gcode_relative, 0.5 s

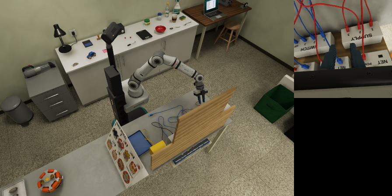R 428 -538 226, -8 -53 -84, 98 -19 3, 28. Base. Camera -477 -1093 1481, 33 53 -78, 85 -53 -1

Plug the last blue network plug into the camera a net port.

G91 G1 X-103.4 Y83.9 Z-32.0 A4.3 B-0.2 C-24.7 S27.7
